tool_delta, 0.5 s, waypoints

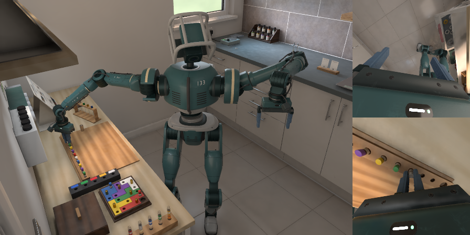R -700 964 1400, -1 100 0, -95 0 31, 13. L 383 658 1020, 0 100 0, -99 0 14, 110. Base. Camera 1013, -2 51 86, 100 4 0

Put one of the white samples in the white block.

R500500480500500500495 B500500500
